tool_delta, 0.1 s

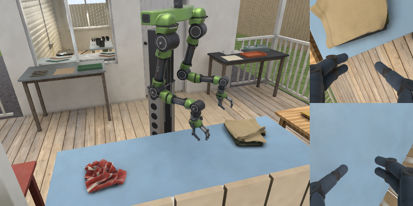R 291 911 1241, 41 87 -28, 71 -49 -50, 50, tips 0 -34 146, 12 33 147, -12 32 147. L 582 910 1672, 47 87 -17, -82 50 29, 49, tips 0 34 146, 12 -33 147, -12 -32 147. Base. Camera 1857, -2 45 89, 100 4 0

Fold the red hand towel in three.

R500500500500500500501t500500500i500500500m500500500 L500500500500500500501t500500500i500500500m500500500 B481480434
